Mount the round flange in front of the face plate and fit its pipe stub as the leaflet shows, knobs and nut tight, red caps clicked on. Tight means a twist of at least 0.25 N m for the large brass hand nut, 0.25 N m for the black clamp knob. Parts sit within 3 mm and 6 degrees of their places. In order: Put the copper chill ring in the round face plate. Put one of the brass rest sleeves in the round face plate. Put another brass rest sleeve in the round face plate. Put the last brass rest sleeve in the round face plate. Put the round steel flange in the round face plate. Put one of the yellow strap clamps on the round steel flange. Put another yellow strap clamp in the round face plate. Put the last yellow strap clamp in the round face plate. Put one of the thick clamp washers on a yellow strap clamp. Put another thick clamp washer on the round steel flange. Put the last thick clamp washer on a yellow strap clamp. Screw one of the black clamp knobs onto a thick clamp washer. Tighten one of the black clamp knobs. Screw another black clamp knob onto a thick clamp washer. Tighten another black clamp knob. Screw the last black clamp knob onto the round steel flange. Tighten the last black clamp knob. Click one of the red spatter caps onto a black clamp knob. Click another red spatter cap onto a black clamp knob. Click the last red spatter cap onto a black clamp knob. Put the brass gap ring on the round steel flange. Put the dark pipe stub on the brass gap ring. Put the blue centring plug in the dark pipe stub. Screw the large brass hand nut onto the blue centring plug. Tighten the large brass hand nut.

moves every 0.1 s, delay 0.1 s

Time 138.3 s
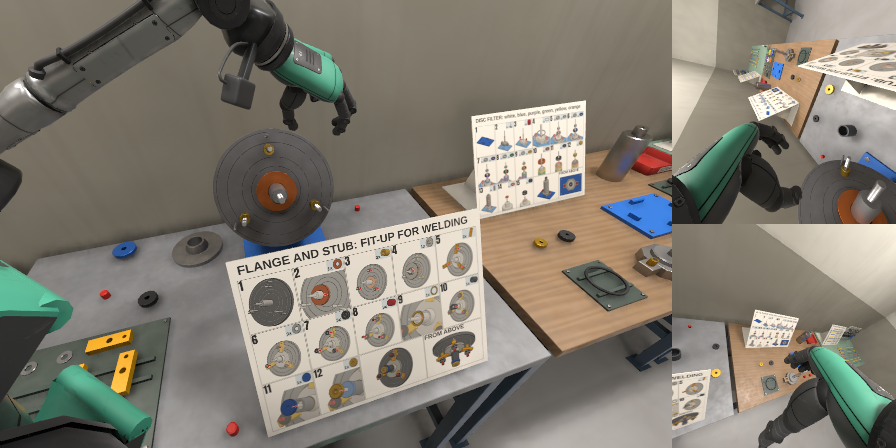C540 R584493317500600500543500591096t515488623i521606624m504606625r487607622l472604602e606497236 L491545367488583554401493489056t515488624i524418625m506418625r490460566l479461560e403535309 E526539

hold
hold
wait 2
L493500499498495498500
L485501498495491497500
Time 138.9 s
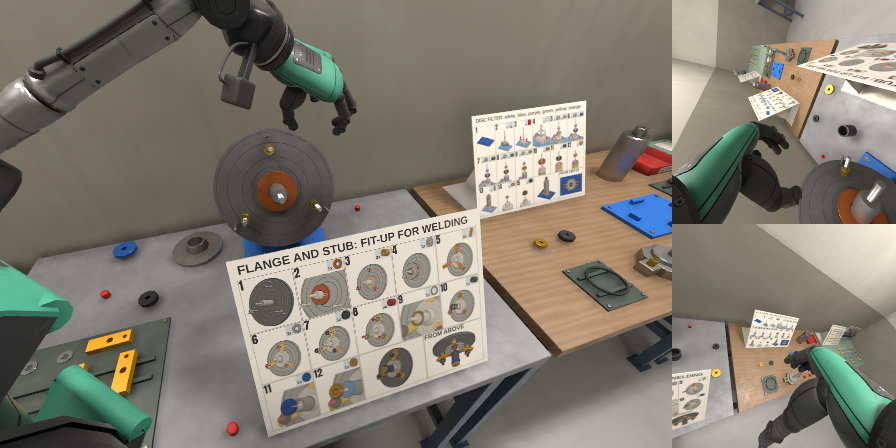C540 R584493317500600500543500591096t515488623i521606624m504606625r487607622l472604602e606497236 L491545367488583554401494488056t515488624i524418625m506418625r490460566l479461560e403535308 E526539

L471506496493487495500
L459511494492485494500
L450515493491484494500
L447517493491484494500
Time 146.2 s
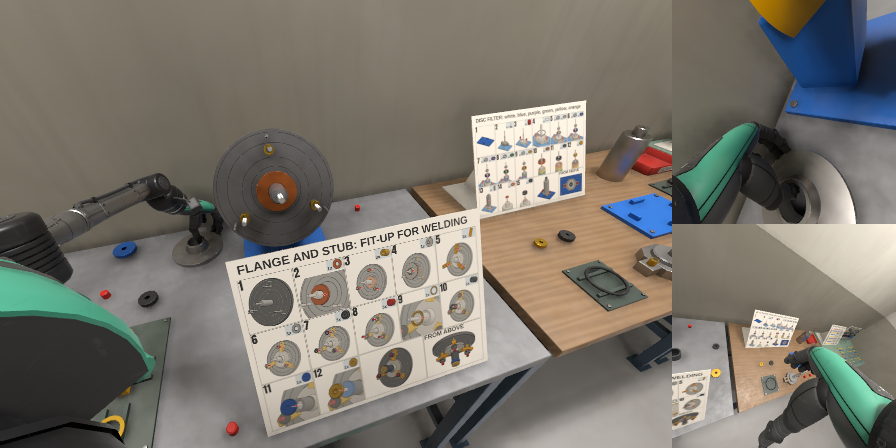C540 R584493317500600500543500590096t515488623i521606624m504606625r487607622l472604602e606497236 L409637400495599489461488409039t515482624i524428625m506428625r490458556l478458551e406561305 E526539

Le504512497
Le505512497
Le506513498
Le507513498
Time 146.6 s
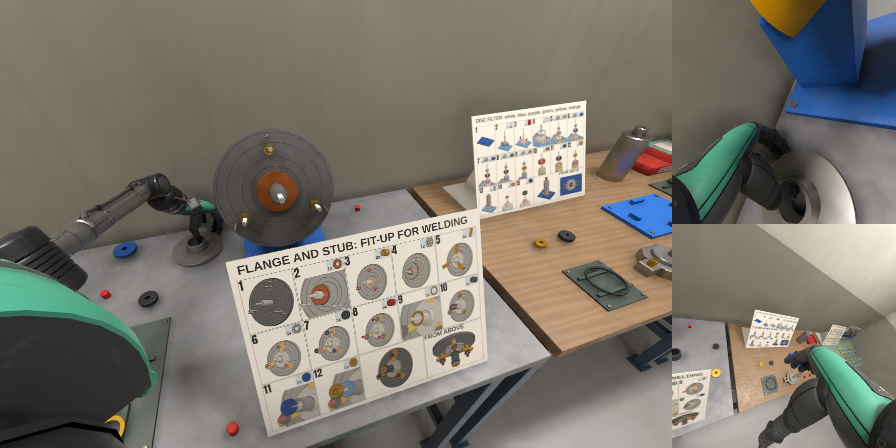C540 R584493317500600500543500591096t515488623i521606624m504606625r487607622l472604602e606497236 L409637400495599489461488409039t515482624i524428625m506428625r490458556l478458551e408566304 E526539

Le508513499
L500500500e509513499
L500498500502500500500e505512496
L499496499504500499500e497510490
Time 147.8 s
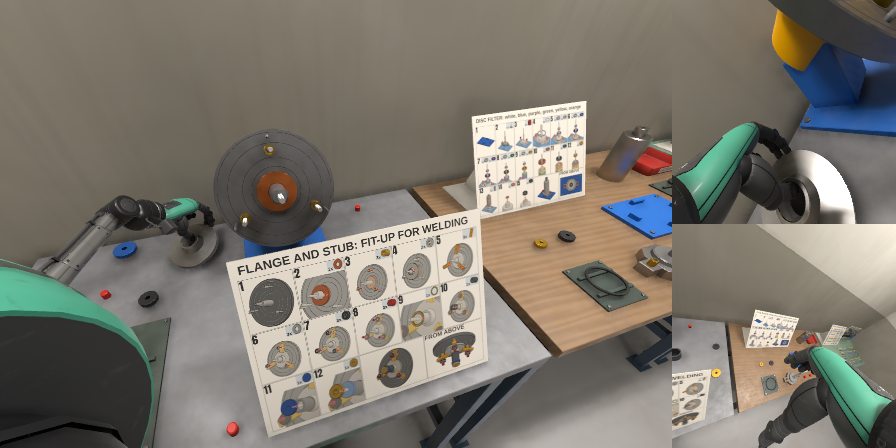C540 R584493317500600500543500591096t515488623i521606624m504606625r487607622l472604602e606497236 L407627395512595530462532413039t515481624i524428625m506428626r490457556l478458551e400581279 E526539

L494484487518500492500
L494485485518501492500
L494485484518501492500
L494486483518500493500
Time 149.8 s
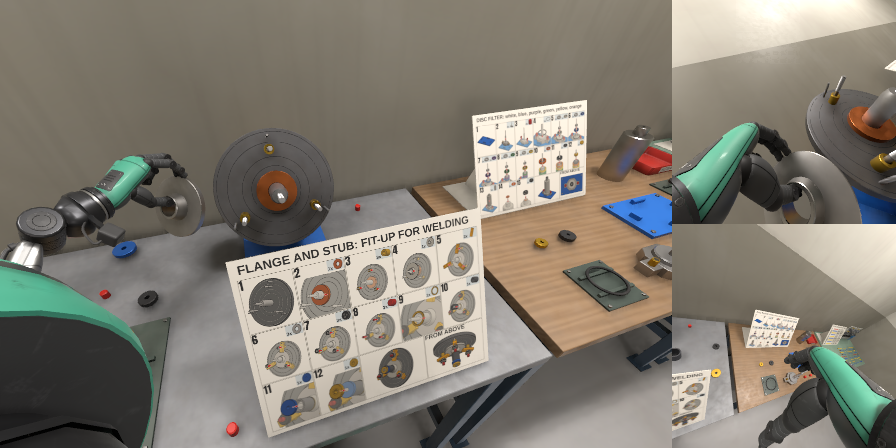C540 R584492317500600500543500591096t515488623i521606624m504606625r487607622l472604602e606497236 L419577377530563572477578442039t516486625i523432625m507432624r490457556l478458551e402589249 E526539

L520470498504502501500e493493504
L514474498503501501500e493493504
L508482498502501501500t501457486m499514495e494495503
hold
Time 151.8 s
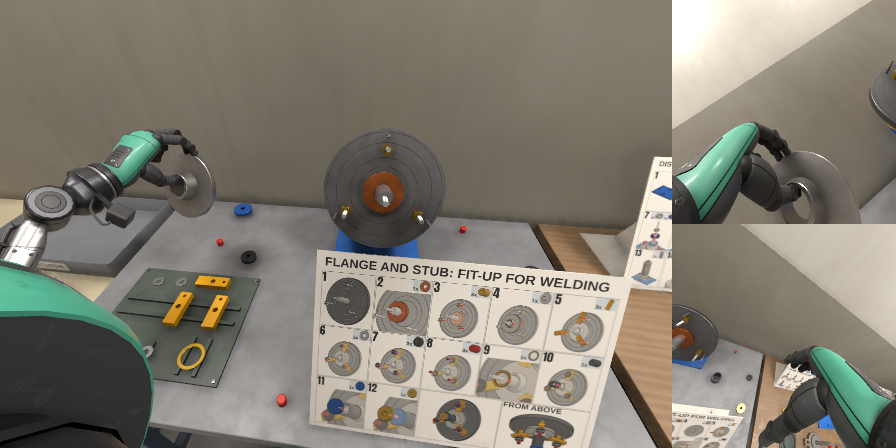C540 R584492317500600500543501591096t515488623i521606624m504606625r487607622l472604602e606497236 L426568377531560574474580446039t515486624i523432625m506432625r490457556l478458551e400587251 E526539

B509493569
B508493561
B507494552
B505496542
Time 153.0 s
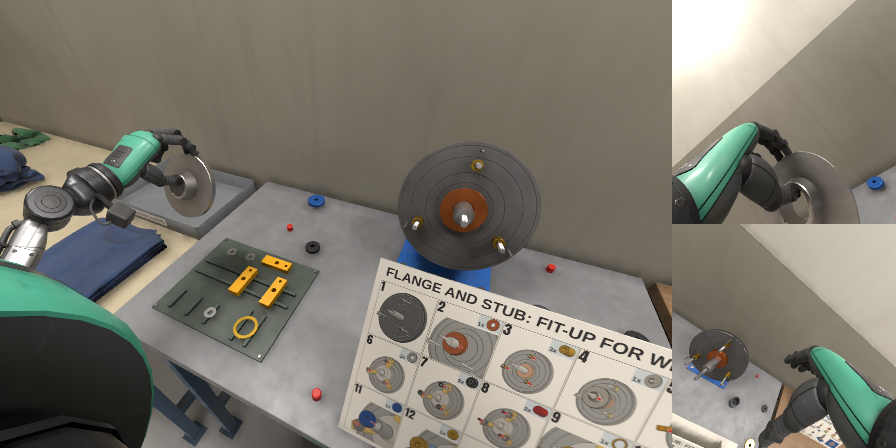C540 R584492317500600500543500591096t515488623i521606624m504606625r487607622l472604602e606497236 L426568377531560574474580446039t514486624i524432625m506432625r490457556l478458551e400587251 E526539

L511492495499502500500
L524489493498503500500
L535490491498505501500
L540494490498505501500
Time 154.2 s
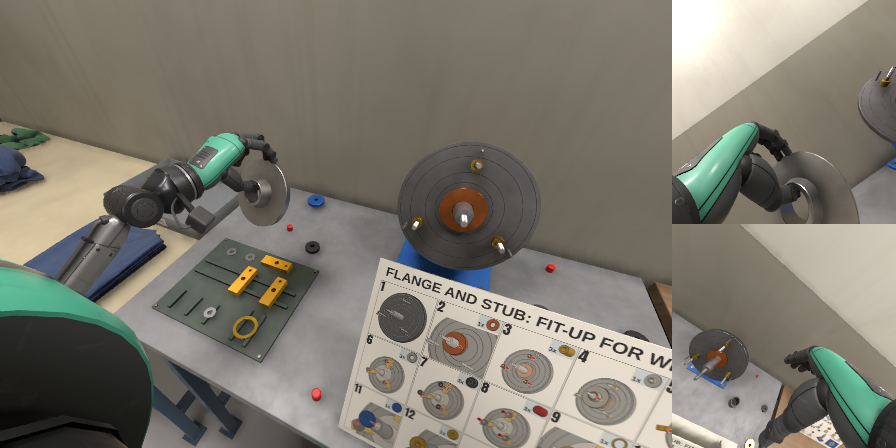C540 R584492317500600500543500591096t515488623i521606624m504606625r487607622l472604602e606497236 L470568369545563563464577448039t514486624i524432625m506432625r490457556l478458551e403590259 E526539

L542497488499504500500e521517511
L542496487499503500500
L541495486498503500500
L541495485t505457486
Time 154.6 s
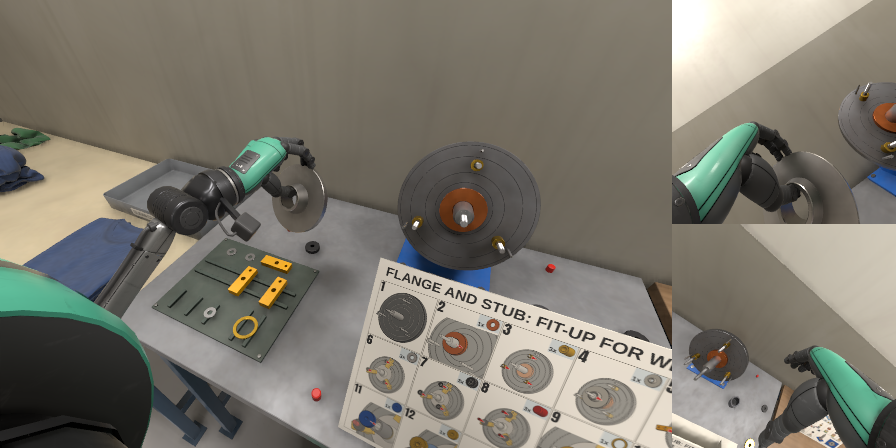C540 R584492317500600500543500591096t515488623i521606624m504606625r487607622l472604602e606497236 L488568365549564559462577448039t514486624i524432625m506432625r490457556l478458551e412596263 E526539

L541495485499501501500
L541494484499500501500
L540492483499499501500e542517504
L540491482499498501500
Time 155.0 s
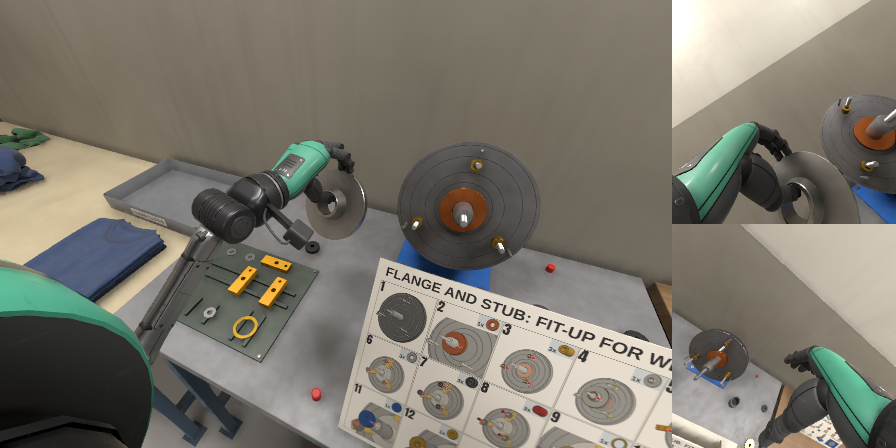C540 R584492317500600500543500591096t515488623i521606624m504606625r487607622l472604602e606497236 L505567359548565559461576447039t515486625i524432625m506432625r490457556l478458551e428603266 E526539

L540490481499497501500
L539489479499496501500e539508500
L538489478499495502500e531504505
L538488478499495502500e526501511
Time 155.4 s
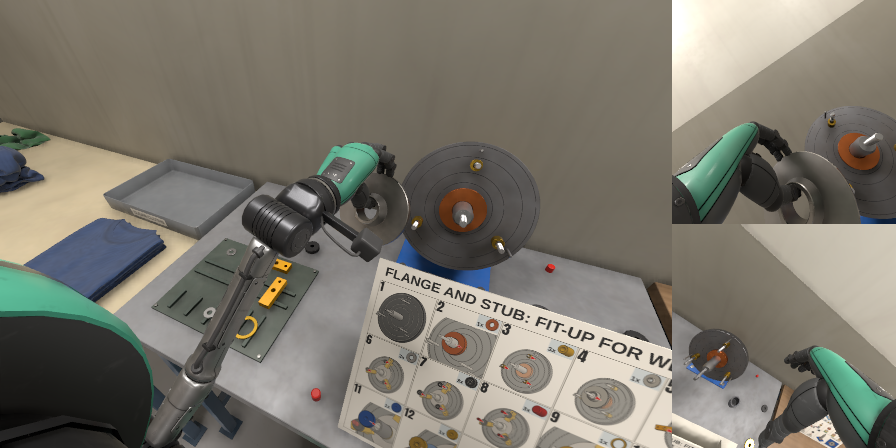C540 R584493317500600500543500590096t515488623i521606624m504606625r487607622l472604602e606497236 L522565352544566561464575445039t515486625i524432625m506432625r490457556l478458551e444607266 E526539

L538488479499494502500e526500516
L538488479499493502500e526498519
L538488478499493502500e527496522
L537487479500494502500e528492524
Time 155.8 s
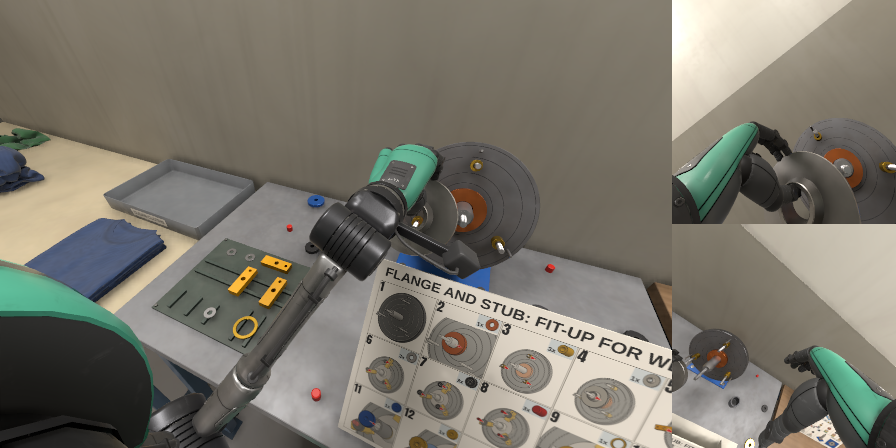C540 R584493317500600500543500590096t515488623i521606624m504606625r487607622l472604602e606497236 L538562344536567564468574441039t515486625i524432625m506432625r490457556l478458551e455606273 E526539

L533488481500494502500e526490526
L527490485499495501500e521488527
L518494492499497501500e513489522
L510497499e506492515
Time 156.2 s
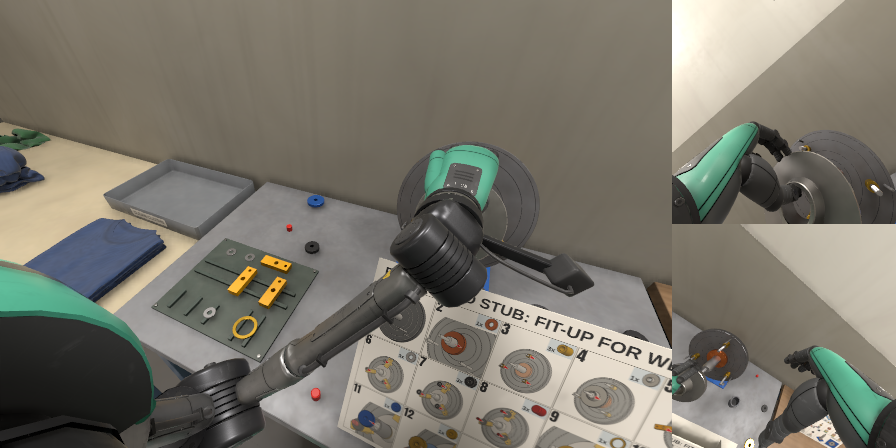C540 R584493317500600500543500591096t515488623i521606624m504606625r487607622l472604602e606497236 L550559338531567567471574439039t516486625i524432625m506432625r490457556l478458551e463601283 E526539

L504497501499499501500e501496512
L500497500e499496511
Le497496510
Le496496509
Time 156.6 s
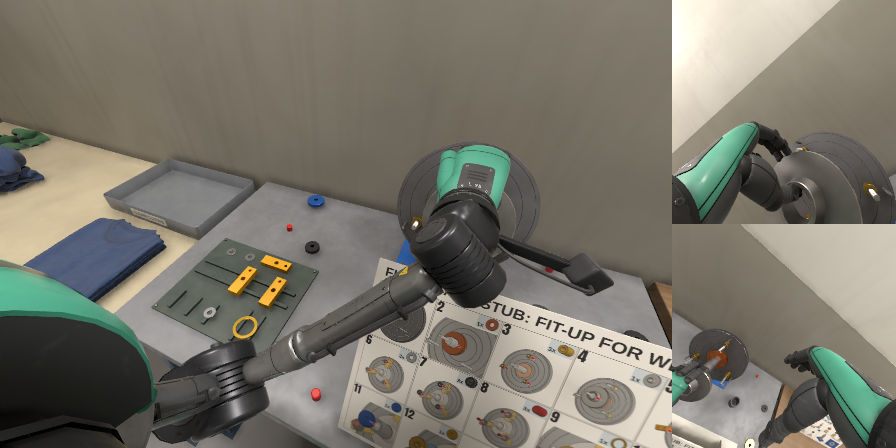C540 R584493317500600500543500591096t515488623i521606624m504606625r487607622l472604602e606497236 L551559339530568567471574439039t516486625i524432625m506432625r490457556l478458551e463599286 E526539

Le497497508
Le497497508
Le498497508
Le498497508
Le498497508
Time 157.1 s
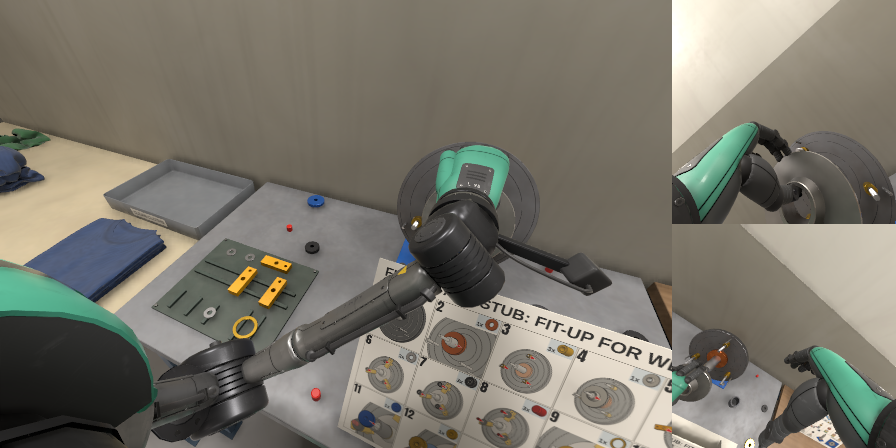C540 R584493317500600500543500591096t515488623i521606624m504606625r487607622l472604602e606497236 L551559339530568567471574439039t516486625i524432625m506432625r490457556l478458551e463599287 E526539

Le498497508
L499496497e497497508
L499495497e498498508
Le500499505
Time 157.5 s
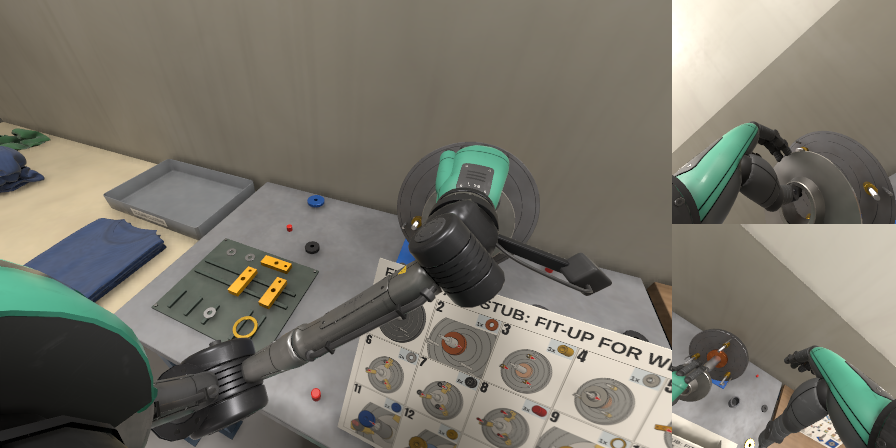C540 R584493317500600500543500591096t515488623i521606624m504606625r487607622l472604602e606497236 L551559339530568567471574439039t516486625i524432625m506432625r490457556l478458551e462598288 E526539

Lt502457485i498513496
L499496497
hold
L499497499500500500500
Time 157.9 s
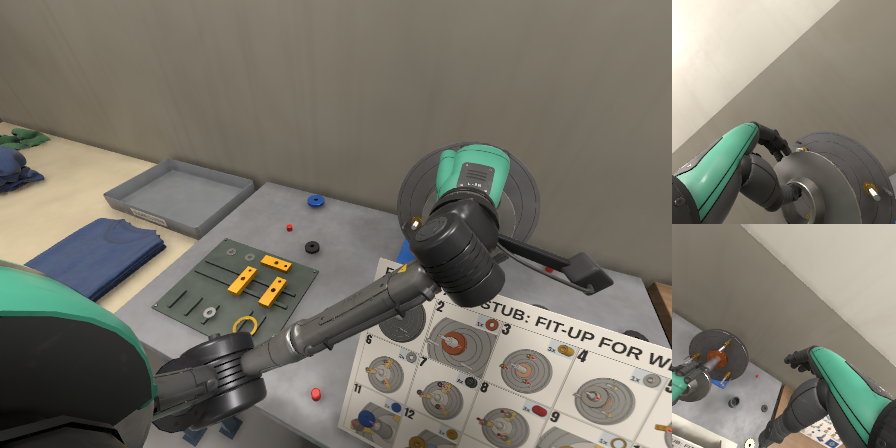C540 R584493317500600500543500591096t515488623i521606624m504606625r487607622l472604602e606497236 L551559339530568567471573439039t516486624i524432625m506432625r490457556l478458551e462598289 E526539

L500500502501500499500e494498505
L501502505502500499500e491496509
L501502505502499499500e491496510
L502502506e496496509
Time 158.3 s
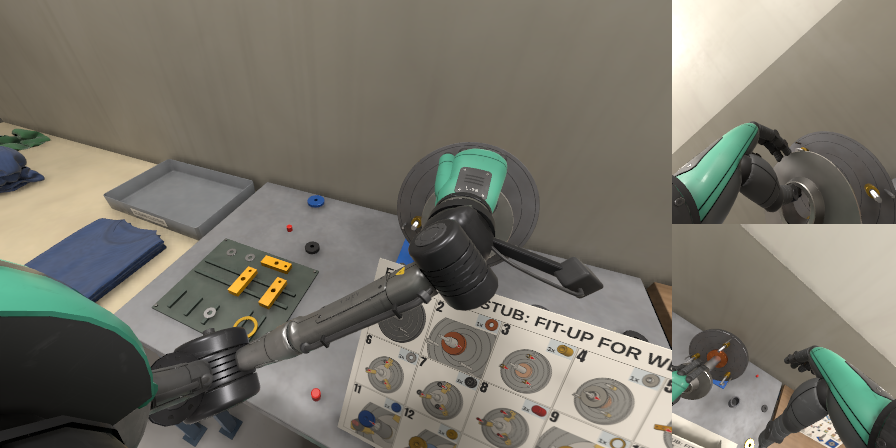C540 R584493317500600500543500591096t515488623i521606624m504606625r487607622l472604602e606497236 L552561341530565570472576441039t516486624i524432625m506432625r490457556l478458551e459597291 E526539

L504502508498500501500e500497507
L505503511496500502500e504497505
L506504513496500502500e503495508
L506505513496500502500e500491514
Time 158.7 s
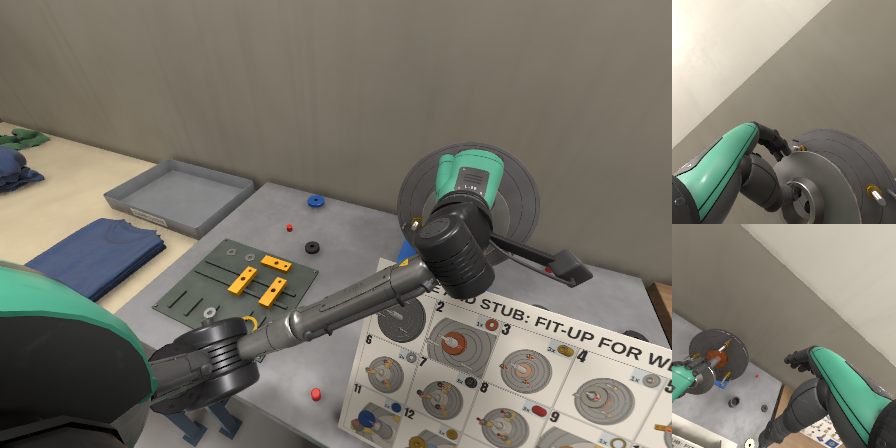C540 R584493317500600500543500591096t515488623i521606624m504606625r487607622l472604602e606497236 L554564346530568567471574439039t515486624i524432625m506432625r490457556l478458551e460595294 E526539

L505504512e499490515
L504501510497500501500e501493510
L503501507497500501500e503497504
L502499504e503499502
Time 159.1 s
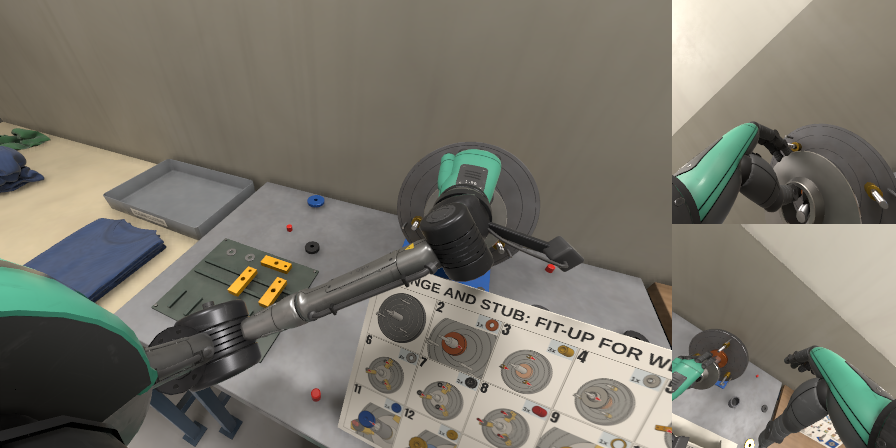C540 R584493317500600500543500591096t515488623i521606624m504606625r487607622l472604602e606497236 L556567351528570565470571436039t515486624i524432625m506432625r490457556l478458551e460593298 E526539

L501498501498500501500e502499502
L500497500
hold
Lt502457486m500513495
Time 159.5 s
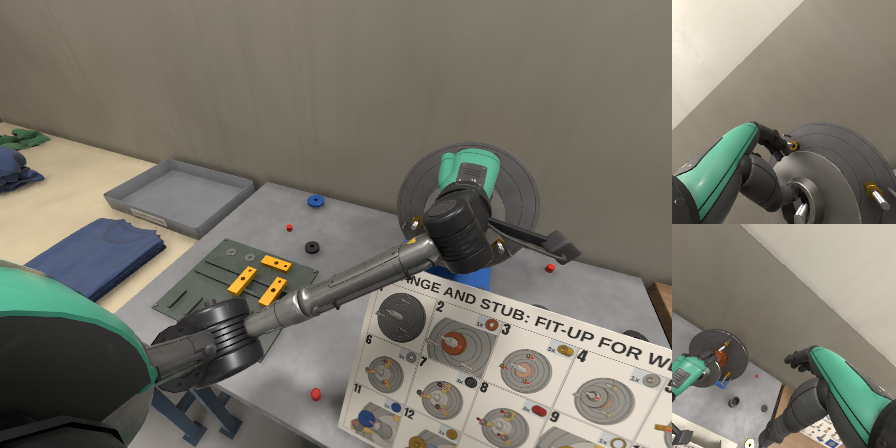C540 R584493317500600500543500591096t515488623i521606624m504606625r487607622l472604602e606497236 L557568353528571564470570435039t515486624i524432625m506432625r490457556l478458551e460592298 E526539

L499495498
hold
L500496499
L502498501499500501500
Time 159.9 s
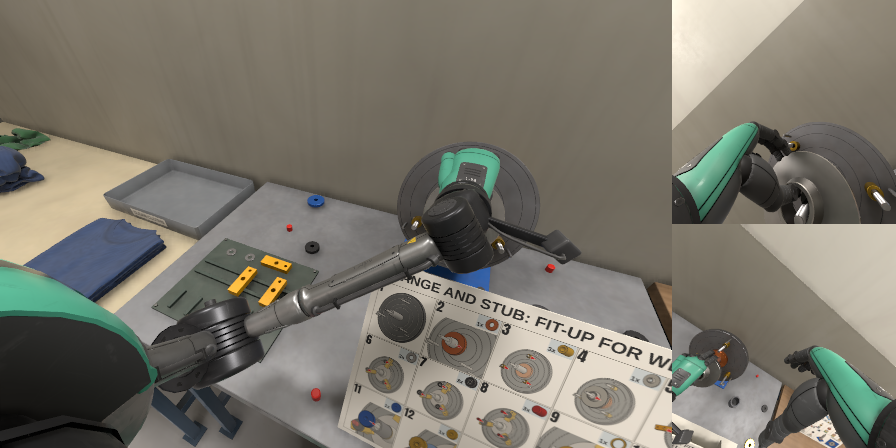C540 R584493317500600500543500591096t515488623i521606624m504606625r487607622l472604602e606497236 L557568353528571564470570435039t515486624i524432625m506432625r490457556l478458551e461592298 E526539

L503499503
L503500504
L502499504
L501498504499500500500
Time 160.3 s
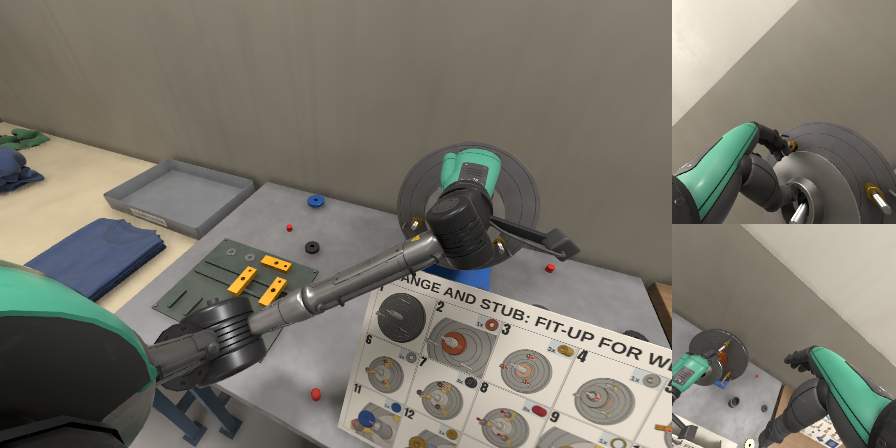C540 R584493317500600500543500591096t515488623i521606624m504606625r487607622l472604602e606497236 L558569355528572564470570435039t515486624i524432625m506432625r490457556l478458551e461592298 E526539

L500498502
L499500499
L499501499
L500501499
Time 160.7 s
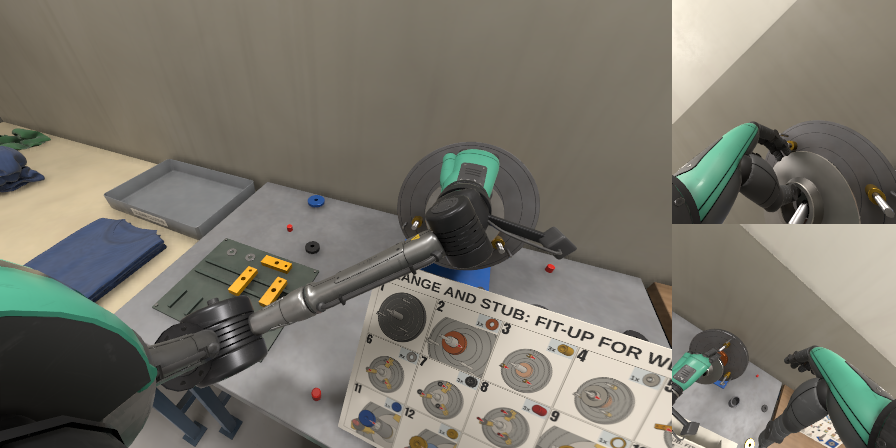C540 R584493317500600500543500591096t515488623i521606624m504606625r487607622l472604602e606497236 L559570356528572564470570435039t515486624i524432625m506432625r490457556l478458551e462592299 E526539

L500499498
hold
L499497497
hold
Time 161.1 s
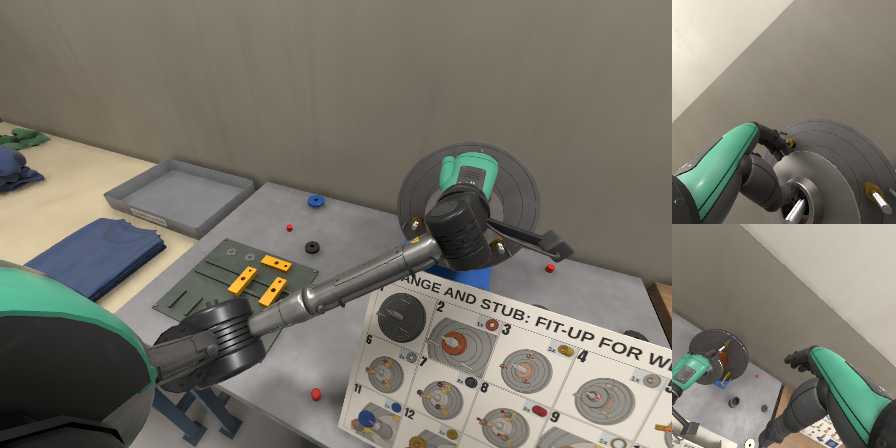C540 R584493317500600500543500591096t515488623i521606624m504606625r487607622l472604602e606497236 L559571356528572564470570435039t515486624i524432625m506432625r490457556l478458551e461592298 E526539

hold
hold
L500500499500500500500t501477496i499507499m500507498
Lt500501500i500501500m500501500
Li500499500m500499500
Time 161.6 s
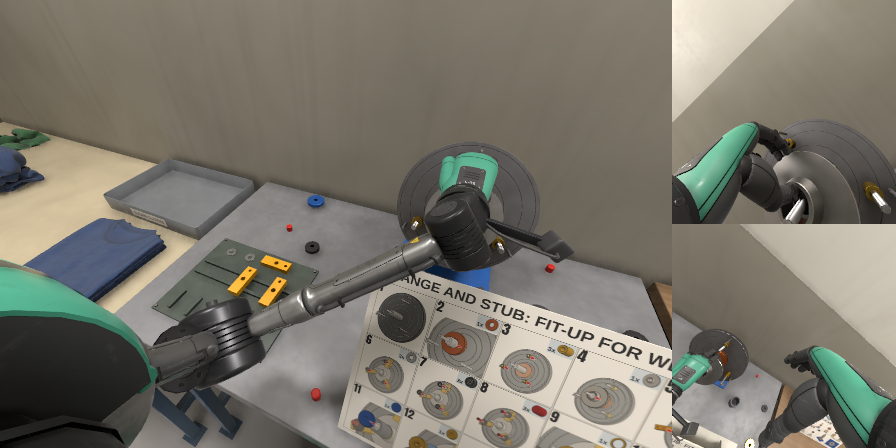C540 R584493317500600500543500591096t515488623i521606624m504606625r487607622l472604602e606497236 L559571356528571565470571436040t515486624i524431625m506431625r490457556l478458551e461592298 E526539

L500499500t500501500i500498500m500498500
L500498500t500499500i500497500m500497500
L500496500t500500499i500497500m500496500
L500493499t500502499i500492500m500488500r500502503l500502503
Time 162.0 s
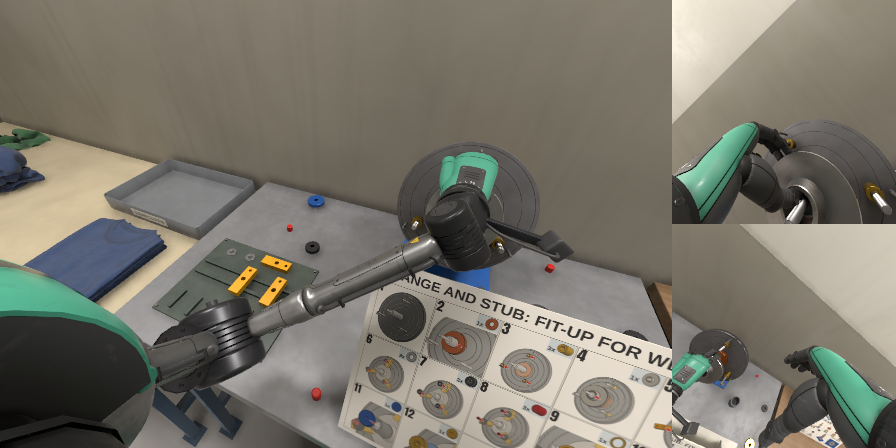C540 R584493317500600500543500591096t515488623i521606624m504606625r487607622l472604602e606497236 L559571356528571564470570435045t515490625i524429625m506431625r490457556l478458551e461592298 E526539

L499490498t500506499i500487500m500479500r500503504
L498490495t500507500i500485500m501473499r500501506l501502506
L497491492m501479499r500500504l501500504
L496492490i499489500m501484499r500500502l501500502
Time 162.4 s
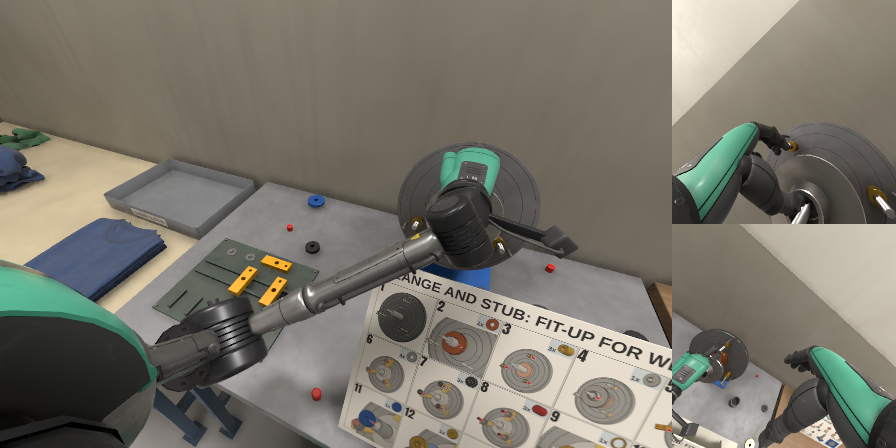C540 R584492317500600500543500591096t515488623i521606624m504606625r487607622l472604602e606497237 L558568355528571564470570435072t515500624i524416625m506410624r490459561l478460556e462592299 E526539

L495493489t500498501i499496500m500501501r500500502l500500502
L494494487t500496500i499500500m500508501r500500502
L494493486t500496500i500502500m500508501r500500502l500500502e499500501
L495495490m500505500r500500502
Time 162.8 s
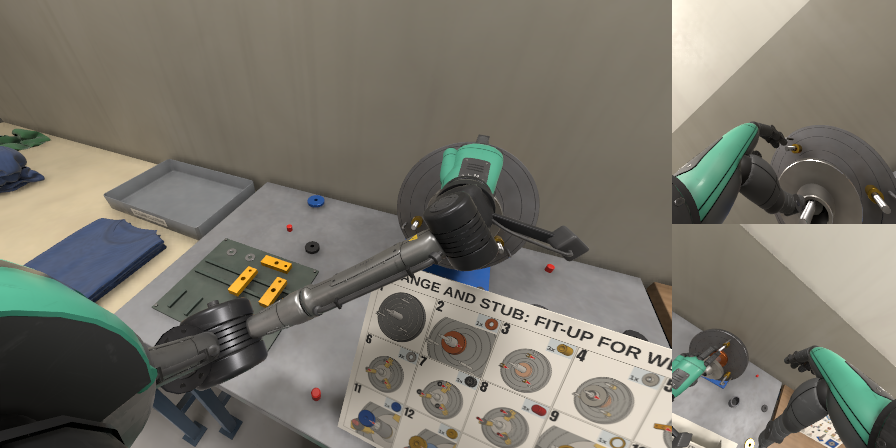C540 R584493317500600500543500591096t515488623i521606624m504606625r487607622l472604602e606497236 L556565351528571564470570435076t515498624i523409625m506406625r490459564l478460558e462592298 E526539

hold
L500499498m500501500l501501501
hold
hold
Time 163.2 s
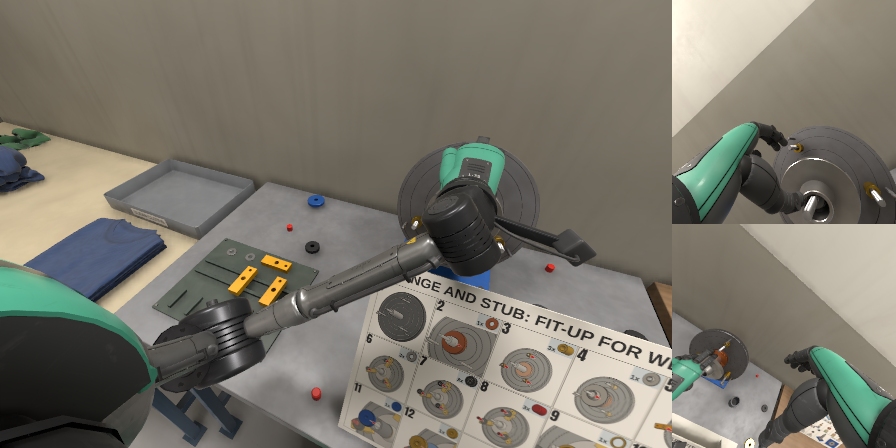C540 R584492317500600500543500591096t515488623i521606624m504606625r487607622l472604602e606497236 L555564348528572564470570435070t515496624i523411625m506411625r490459566l479461560e461592298 E526539

hold
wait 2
L500501501
hold
hold
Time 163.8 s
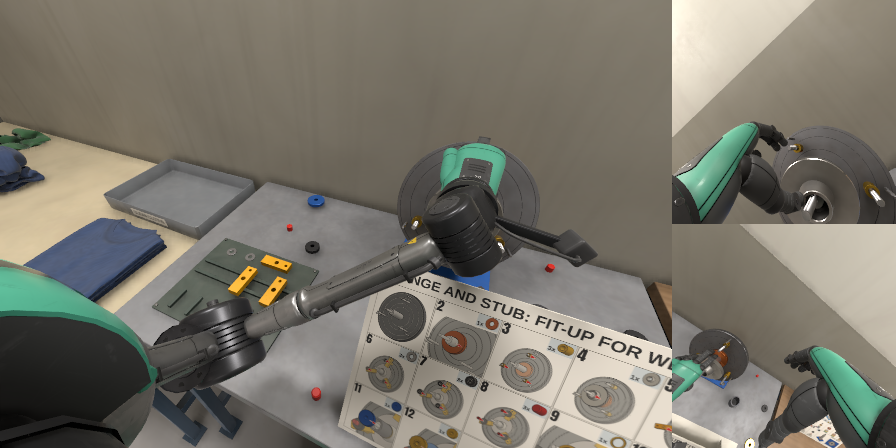C540 R584492317500600500543500591096t515488623i521606624m504606625r487607622l472604602e606497236 L555564348528572564470570435070t515496624i523411625m506411625r490459566l479461560e461592298 E526539

hold
L498498495500503504500
L497497491501507508500
L497498490501510512500
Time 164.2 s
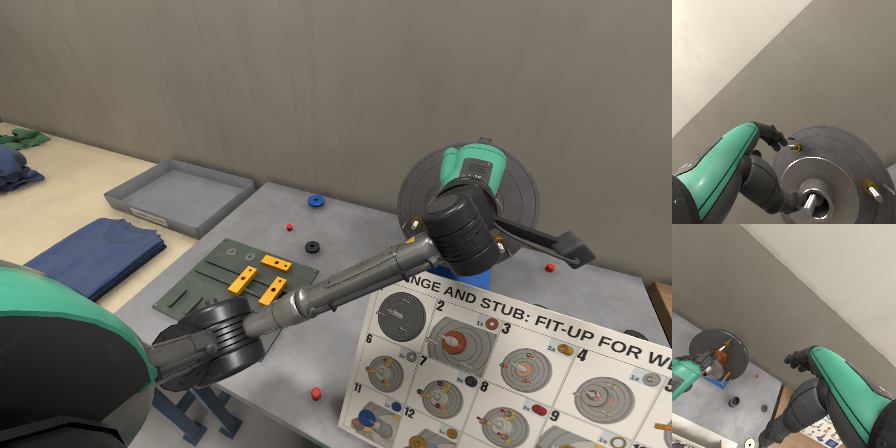C540 R584492317500600500543500591096t515488623i521606624m504606625r487607622l472604602e606497237 L554563346527573563463568437070t515496624i523411625m506411625r490459566l479461560e460592299 E526539

L498501490501511514500
L499503491501512515500
L500503492501513515500
L501504492500513514500
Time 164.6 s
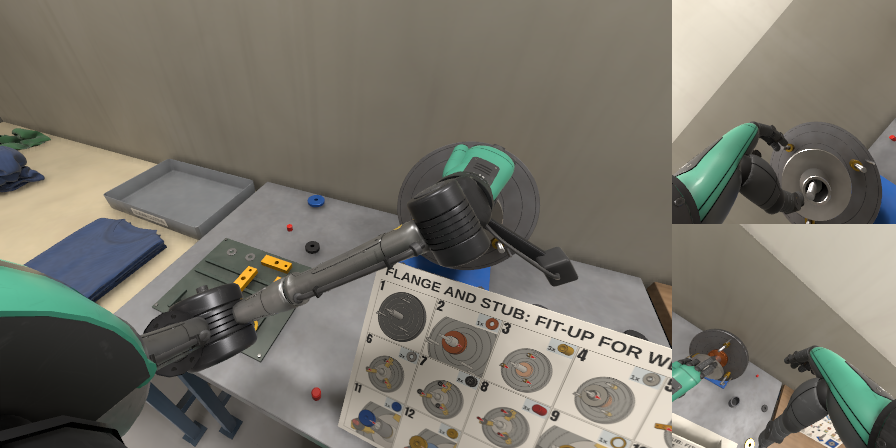C540 R584492317500600500543500591096t515488623i521606624m504606625r487607622l472604602e606497237 L554565343521577560440559446070t515496624i523411625m506411625r490459566l479461560e457588303 E526539

L501504492500513514500
L500504492500513515500
L500504493500513515500
L500505494501512515500
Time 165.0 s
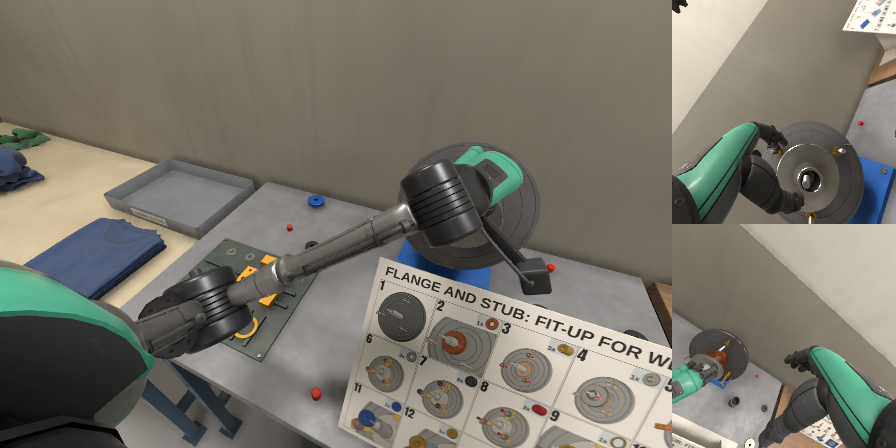C540 R584492317500600500543500591096t515488623i521606624m504606625r487607622l472604602e606497237 L554567339515581557420544460070t515496624i523411625m506411625r490459566l479461560e456584308 E526539

L501505494501513514500
L501504494501513514500
L500504495501513514500
L499504496501513514500
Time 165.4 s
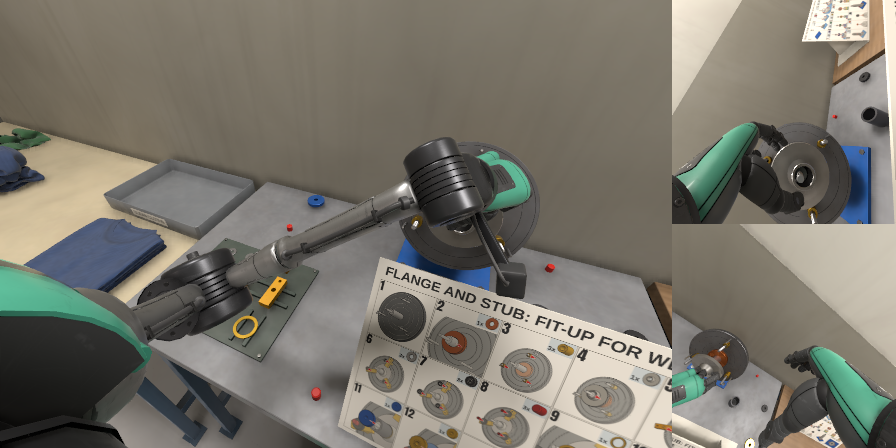C540 R584492317500600500543500591096t515488623i521606624m504606625r487607622l472604602e606497236 L554569337509582557406526477070t515496624i523411625m506411625r490459566l479461560e456579312 E526539

L499504496502513514500
L499504496502512514500
L499504497502513514500
L499504497502513514500
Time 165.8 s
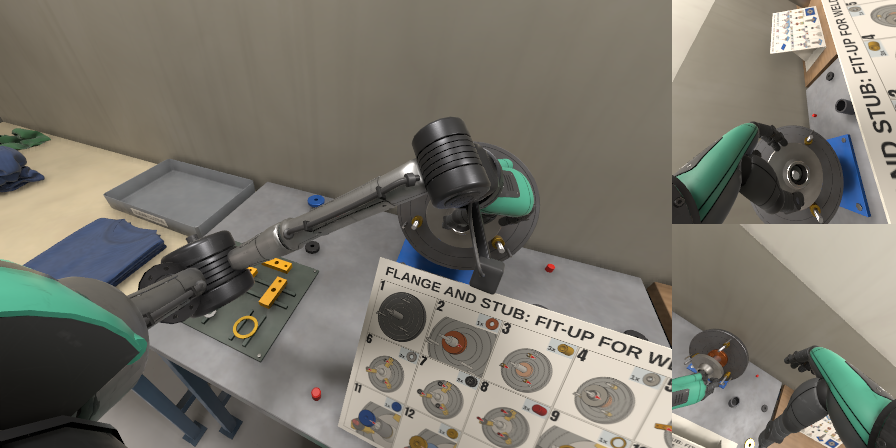C540 R584492317500600500543500591096t515488623i521606624m504606625r487607622l472604602e606497236 L554570335503581558401509493070t515496624i523411625m506411625r490459566l479461560e456576314 E526539

L498504498502513514500
L498503498503513514500
L498503499503513514500
L498503499503513514500
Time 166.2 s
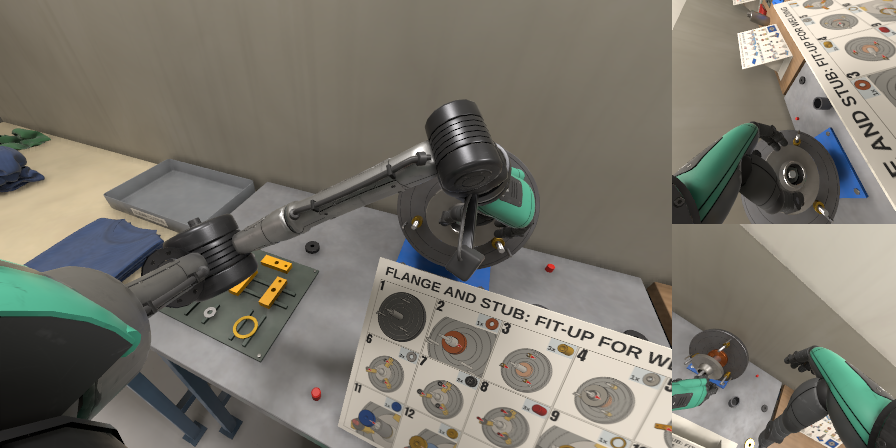C540 R584492317500600500543500591096t515488623i521606624m504606625r487607622l472604602e606497236 L553572335498579561401488512070t515496624i523411625m506411625r490459566l479461560e458571317 E526539

L498503500503514513500
L498503500503514513500
L497504500503513513500
L497504501503513514500
